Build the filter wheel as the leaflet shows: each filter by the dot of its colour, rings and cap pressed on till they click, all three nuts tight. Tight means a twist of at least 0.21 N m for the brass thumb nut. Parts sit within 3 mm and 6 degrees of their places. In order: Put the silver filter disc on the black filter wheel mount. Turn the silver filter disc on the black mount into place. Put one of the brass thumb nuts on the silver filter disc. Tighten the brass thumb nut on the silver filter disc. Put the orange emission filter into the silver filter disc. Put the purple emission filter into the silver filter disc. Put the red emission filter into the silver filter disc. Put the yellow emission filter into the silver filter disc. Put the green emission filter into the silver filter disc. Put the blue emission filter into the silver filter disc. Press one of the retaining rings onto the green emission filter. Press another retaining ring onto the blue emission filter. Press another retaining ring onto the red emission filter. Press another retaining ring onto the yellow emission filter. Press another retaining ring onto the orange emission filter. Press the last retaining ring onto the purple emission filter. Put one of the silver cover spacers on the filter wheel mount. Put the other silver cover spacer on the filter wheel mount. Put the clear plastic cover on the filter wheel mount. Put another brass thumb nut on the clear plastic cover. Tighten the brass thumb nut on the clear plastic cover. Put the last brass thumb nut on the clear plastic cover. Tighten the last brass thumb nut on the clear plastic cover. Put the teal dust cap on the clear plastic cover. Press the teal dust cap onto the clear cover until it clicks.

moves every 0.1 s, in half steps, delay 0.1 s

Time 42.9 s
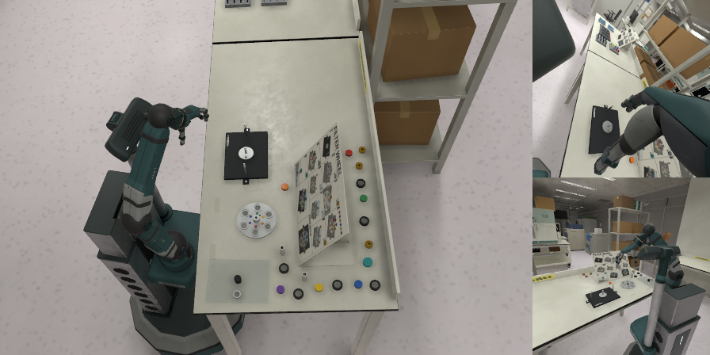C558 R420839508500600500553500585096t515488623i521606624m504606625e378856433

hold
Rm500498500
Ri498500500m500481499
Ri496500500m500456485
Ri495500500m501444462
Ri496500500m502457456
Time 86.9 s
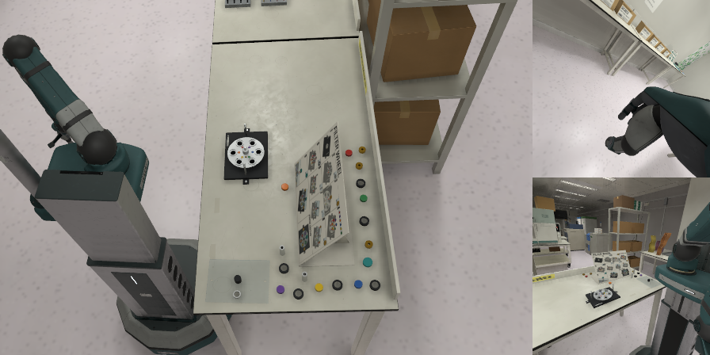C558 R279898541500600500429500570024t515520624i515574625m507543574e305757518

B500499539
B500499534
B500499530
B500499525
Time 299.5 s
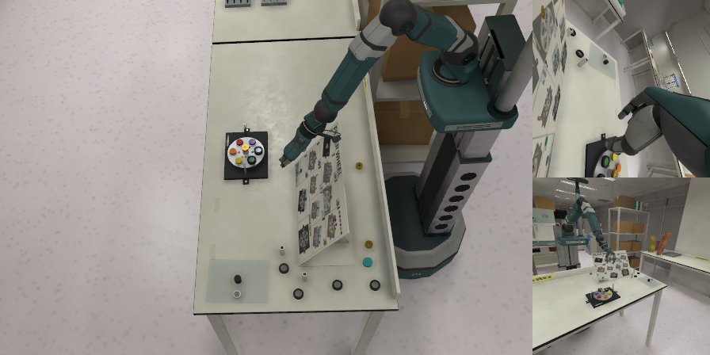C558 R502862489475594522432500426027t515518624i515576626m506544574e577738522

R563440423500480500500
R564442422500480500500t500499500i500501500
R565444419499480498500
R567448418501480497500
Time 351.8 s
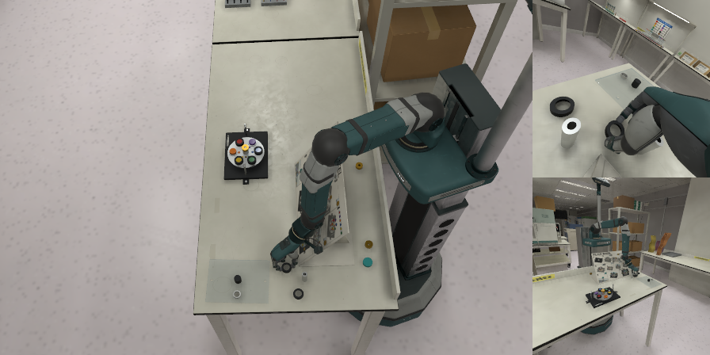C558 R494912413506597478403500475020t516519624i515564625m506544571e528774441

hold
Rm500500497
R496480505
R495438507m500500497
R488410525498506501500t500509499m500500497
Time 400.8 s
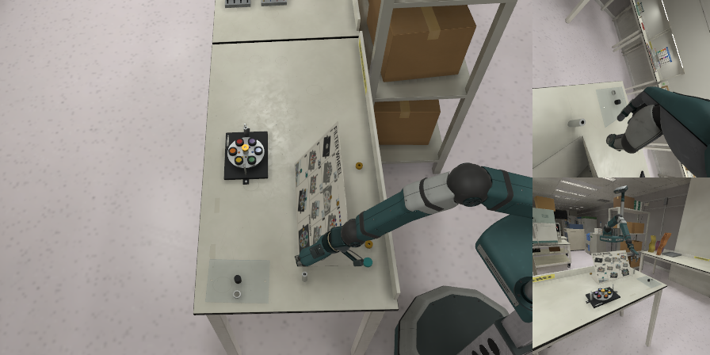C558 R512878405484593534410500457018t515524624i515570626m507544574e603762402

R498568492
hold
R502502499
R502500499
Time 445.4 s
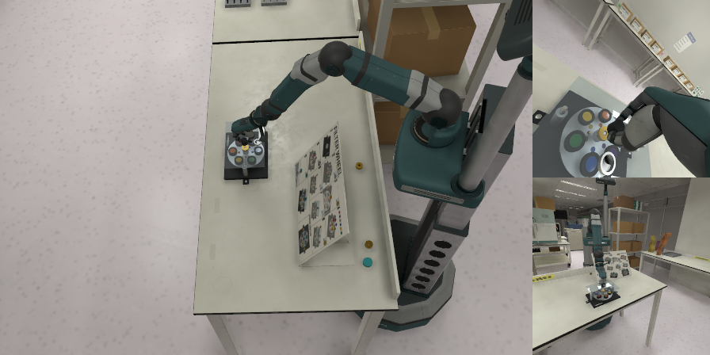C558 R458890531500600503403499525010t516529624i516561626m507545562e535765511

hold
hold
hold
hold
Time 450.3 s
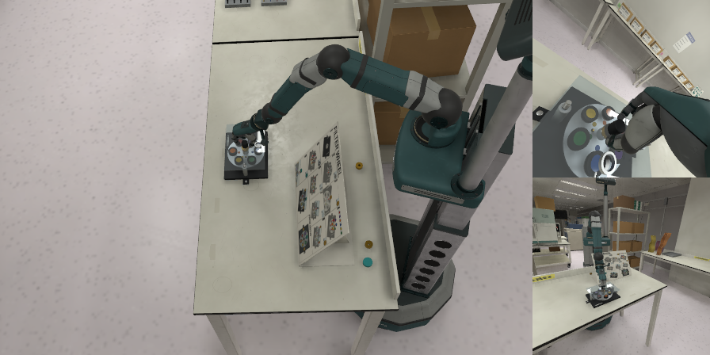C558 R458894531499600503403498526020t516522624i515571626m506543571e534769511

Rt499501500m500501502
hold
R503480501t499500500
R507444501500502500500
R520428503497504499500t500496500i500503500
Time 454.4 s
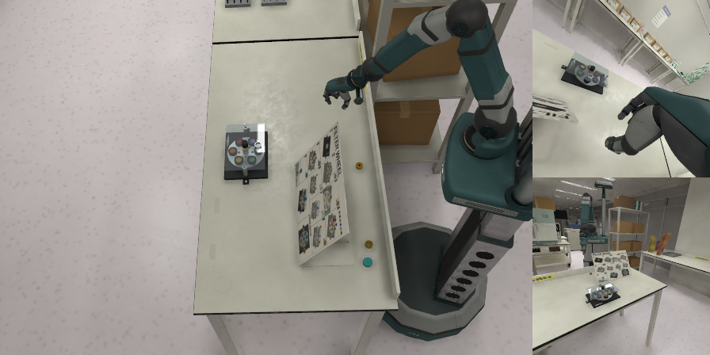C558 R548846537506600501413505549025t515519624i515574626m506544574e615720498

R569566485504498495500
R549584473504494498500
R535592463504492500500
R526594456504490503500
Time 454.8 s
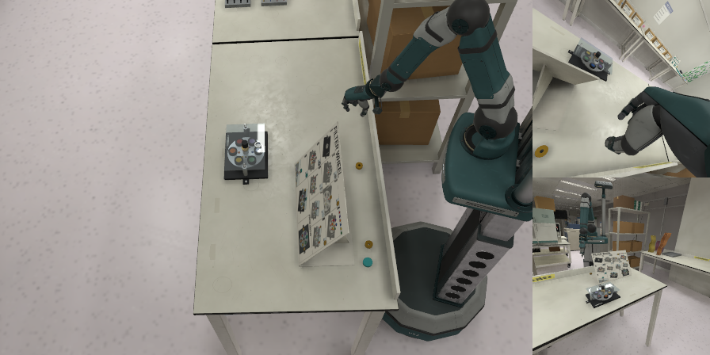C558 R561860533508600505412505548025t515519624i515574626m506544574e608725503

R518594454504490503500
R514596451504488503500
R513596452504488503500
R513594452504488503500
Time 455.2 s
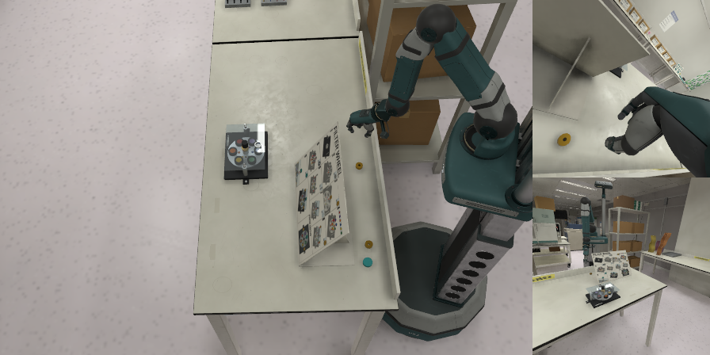C558 R565880523506600508408502540025t515519624i515574626m506544574e591741510

R511596453502488504500
R509592459502488504500
R506558474
hold
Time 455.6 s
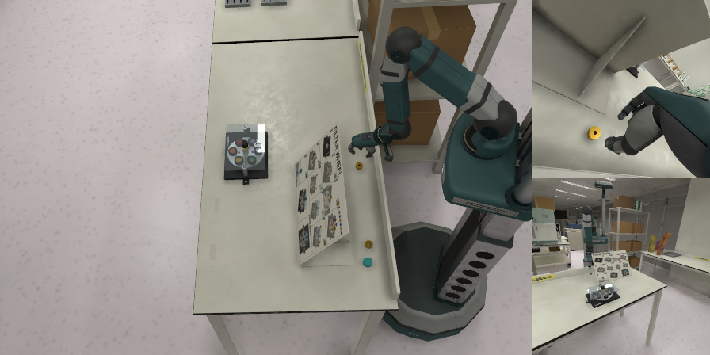C558 R567899515503599510405500533025t515519624i515574626m506544574e578761512

R501500497
hold
hold
hold
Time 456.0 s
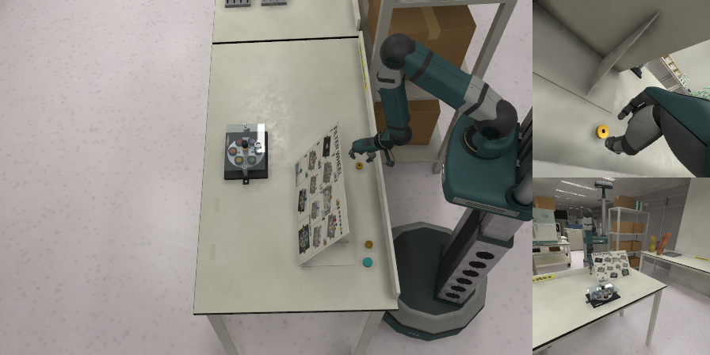C558 R567900514503599510405499532025t515519624i515574626m506544574e578761511

hold
hold
R498526501
R496550502
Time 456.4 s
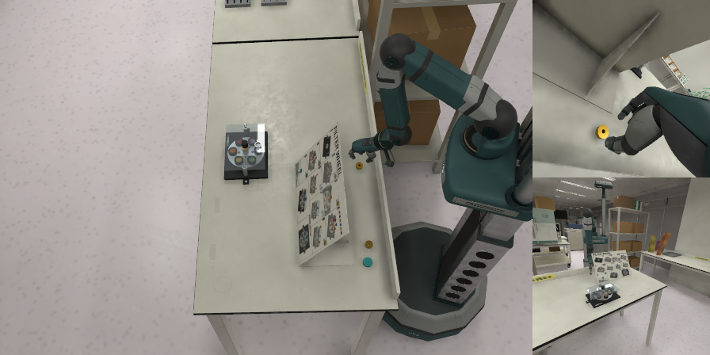C558 R567900514503599510405499532025t515519624i515574626m506544574e577763512

R496550502
R498536501
R502524499
R500518500
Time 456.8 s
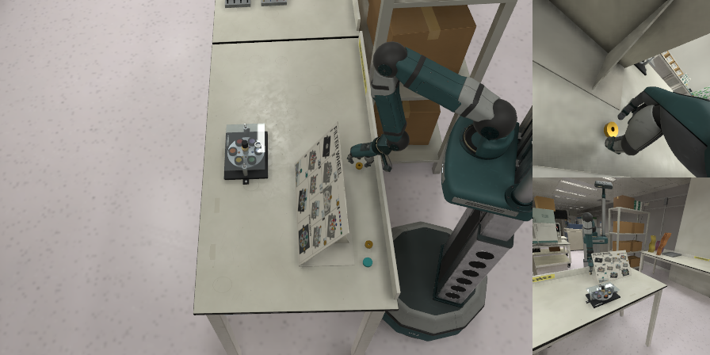C558 R566910514503599510405500532025t515519624i515574626m506544574e574772513

R500510500
hold
hold
Rt500506500i500494500
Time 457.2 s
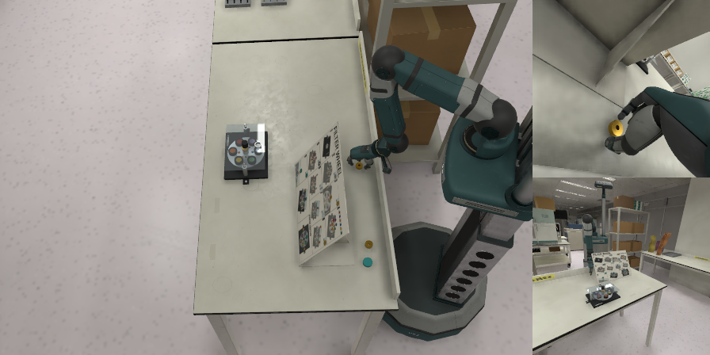C558 R566912514503599510405499532025t515519624i515574626m506544574e574774513

hold
Ri500494500
Rt500504500i500494500
Rt500504500i500494500
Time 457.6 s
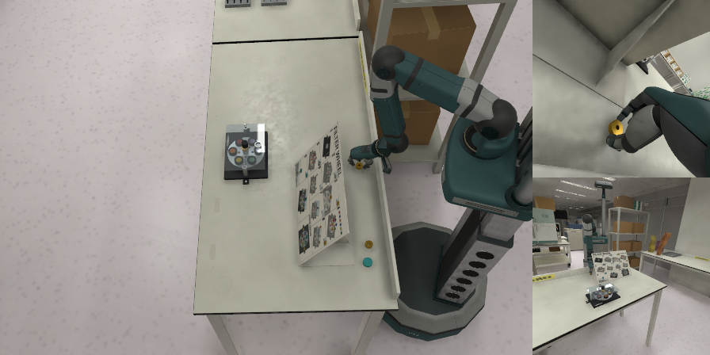C558 R566912514503599510405499532016t515525624i516568626m506544574e574773513

Rt500504500i500494500
Rt500501500i500497499
Rt500504499i500494498m500500499
Rt501508498i501491497m500500497
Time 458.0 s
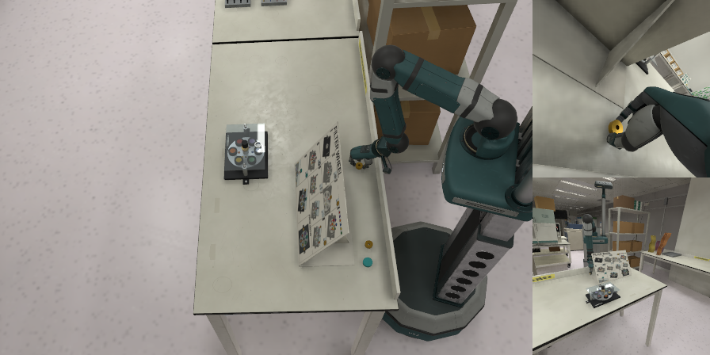C558 R566912514503599510405499532014t515526625i515565626m506544574e574773513

hold
Rt500509498m500500497
Rm500500497
Rm500500497
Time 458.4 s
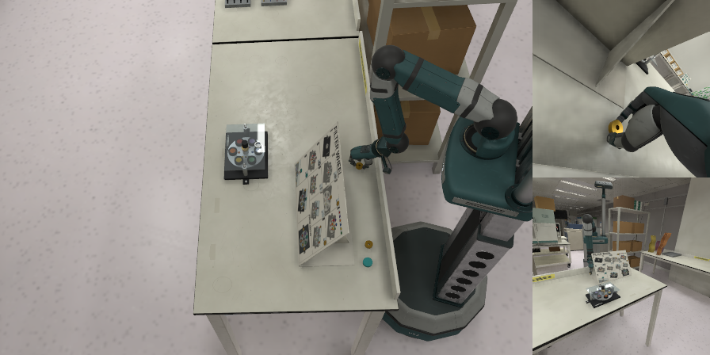C558 R566912514503599510405499532012t515527624i515564625m507544571e574774513

Ri501491498m500500497
hold
R497476504498500496500m500500497
R491436512495502491500
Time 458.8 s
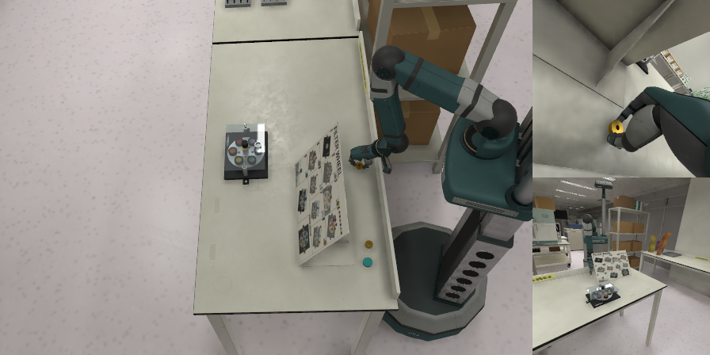C558 R566912514503599510405499532012t515527624i515564626m507544568e574774513

R480414522492502486500
R473418530490504482500m500500497
R467426543492506486500
R456426558498508496500
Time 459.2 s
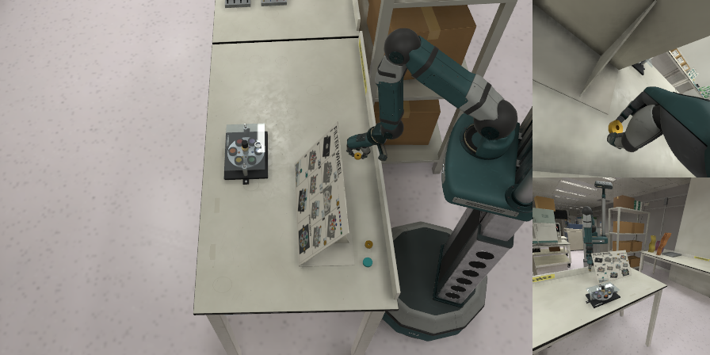C558 R562895519513599505407511535012t515527624i515563626m507544564e584750511

R451424565502508504500
R448424567503508505500
R440428562503506505500
R432432555503504505500
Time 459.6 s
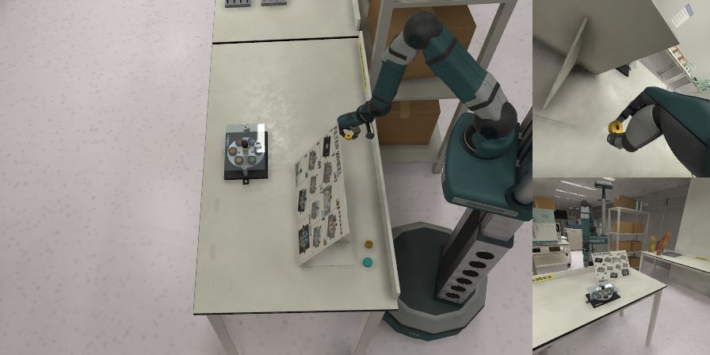C558 R553882531512599505409509540012t515527624i515563626m507544563e592740510

R419444539503498505500
R403458523503492505500
R395476500502488504500
R392492481502486504500
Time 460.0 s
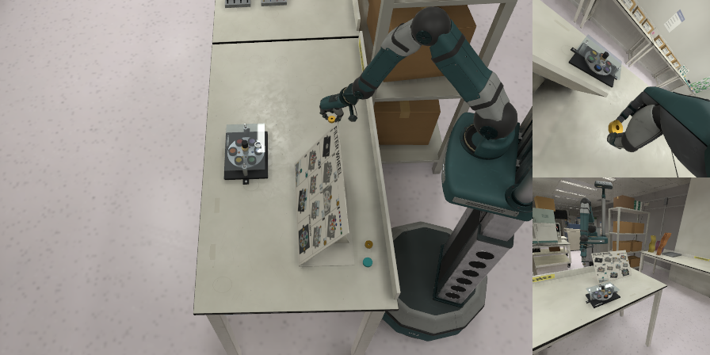C558 R534869540509599507408505538012t515527624i515563626m507544563e592738507

R393506467502484504500
R397516458502484504500
R399522452502484504500
R401526447502484504500
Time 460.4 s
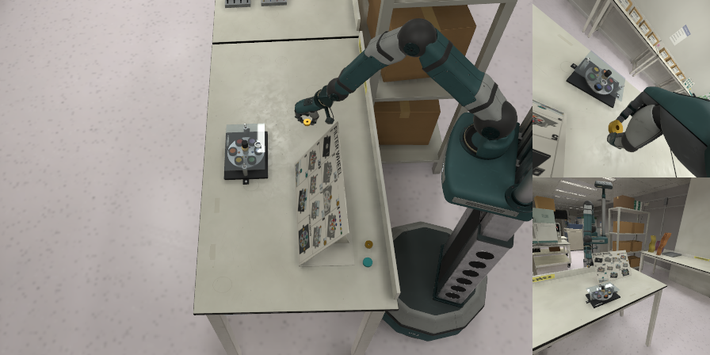C558 R514870535507599509404504529012t515527624i515563626m507544563e585744505

R401526444502484504500
R401526444502486504500
R401528447500488504500
R401528447500488504500
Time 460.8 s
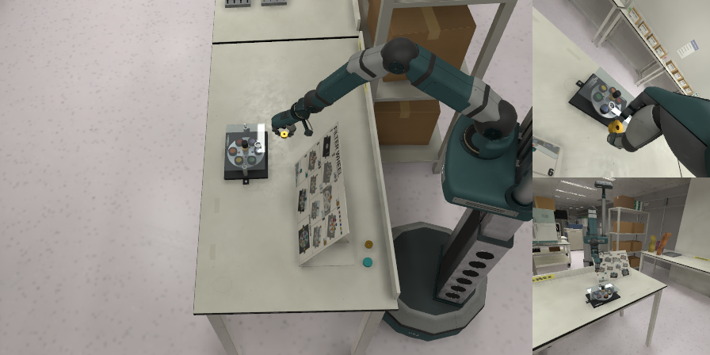C558 R493875525504599510402502518012t515527624i515563626m507544563e575756500

R402528446502488504500
R402526446502488504500
R405530447502490504500
R409538449500490504500
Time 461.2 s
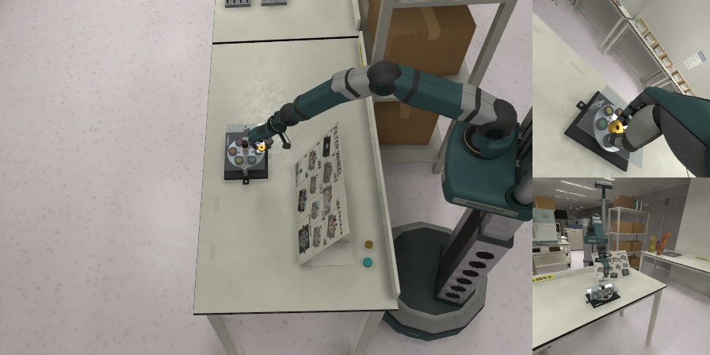C558 R472881515502599511400501509012t515527624i515563626m507544563e567773495

R432534462
R467518481501496502500
hold
hold
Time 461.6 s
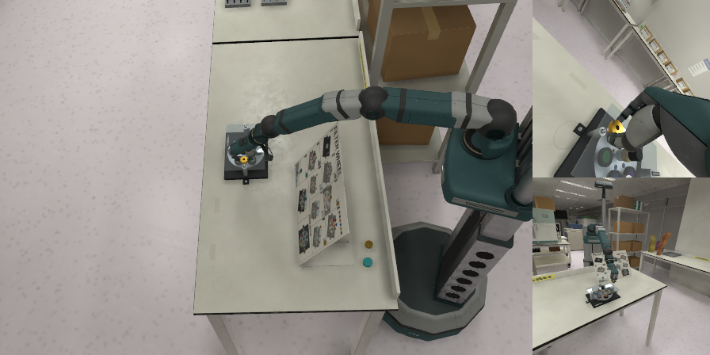C558 R458887508501599511400501503012t515527624i515563626m507544563e563792491

hold
hold
hold
R500500500
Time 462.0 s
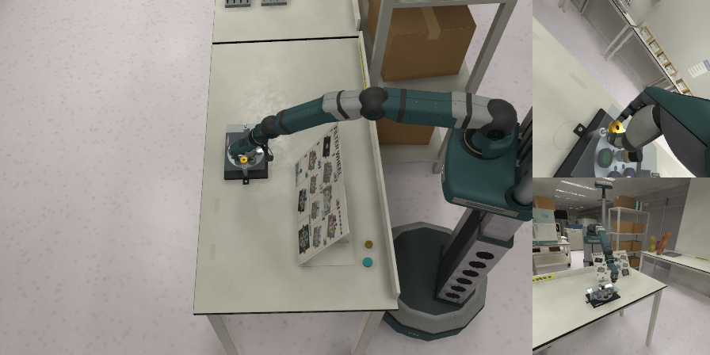C558 R458887508500599511400500503012t515527624i515563626m507544563e563792491

hold
hold
hold
R501508502
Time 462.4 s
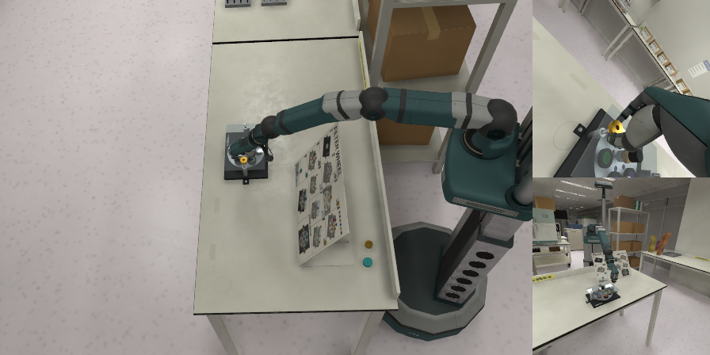C558 R458887507500599511400500503012t515527624i515563626m507544563e563792491

R499514503
R498516501
R499510498
R501506497
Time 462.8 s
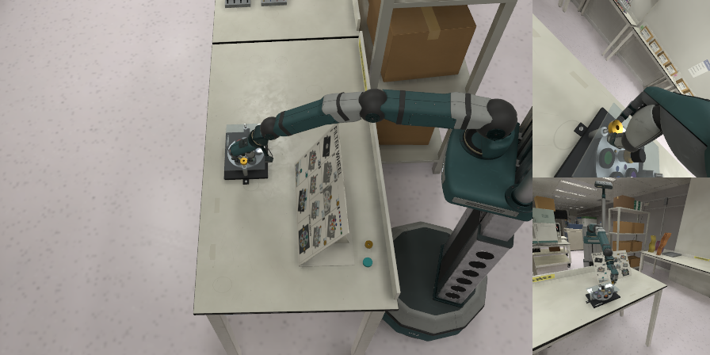C558 R458889508500599511400500503012t515527624i515563626m507544563e563795491

R501504497
R502504499
R502502504
R500500504500502500500
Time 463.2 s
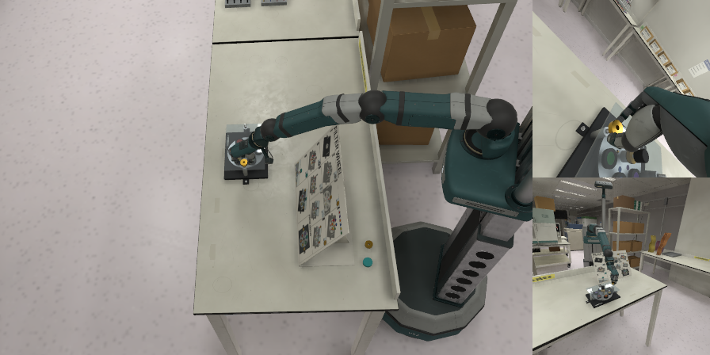C558 R458891507500599511400500503012t515527624i515563626m507544563e563796491

R500502504
R496502502
R497502499
R499504498
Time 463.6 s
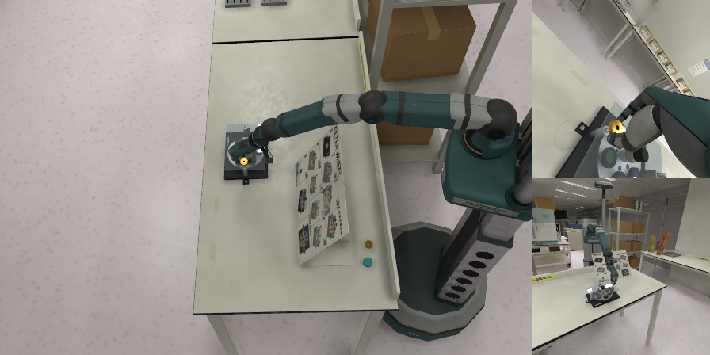C558 R458891508500599511400500504012t515527624i515563626m507544563e563797491

R502506499
R502510499
R502512499
R500508500
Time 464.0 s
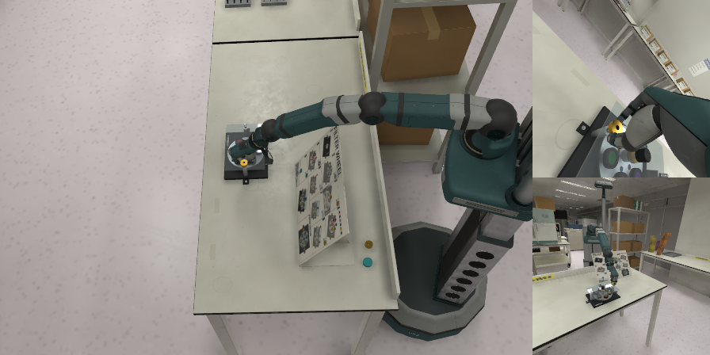C558 R458892508500599511400500504012t515527624i515563626m507544563e563798491

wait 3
R500500500500500500500
hold
hold
Rt500504499i501496499
Rt501500500i500499500
Rt500498500i500502500
Rt500496500i500504500
Rt500490500i500513499m500500502
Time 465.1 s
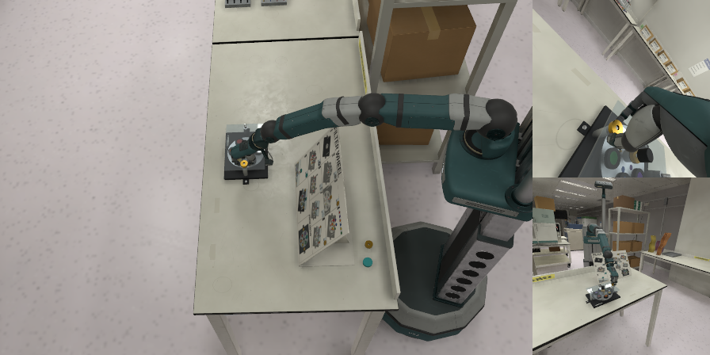C558 R458893508500599511400500504015t515525624i515565626m507544563e563799491

Rt500486500i500516499m500497504
Rt500492500i500511500m500498507
Rm500499507
Rm499501506
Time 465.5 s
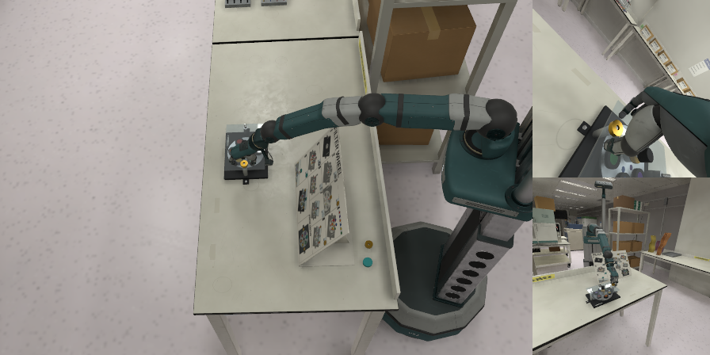C558 R458894508500599511400500504032t515514624i515579625m507542567e563799491

Rm499502504
hold
Rm500501502
hold
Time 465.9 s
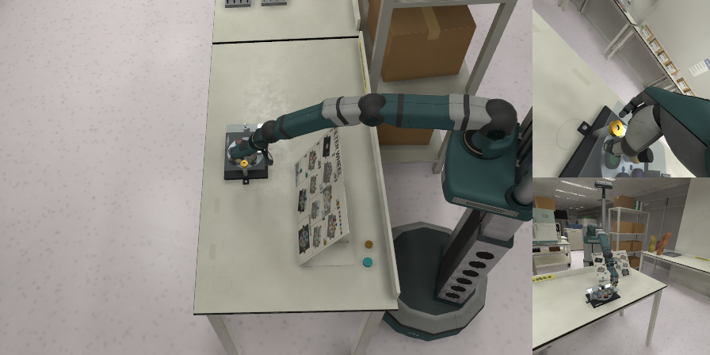C558 R458894508500599511400500504033t515514624i515580626m506544573e563799491

hold
R501500502489516501500
R500500504479530503500
R500500504483524502500
hold
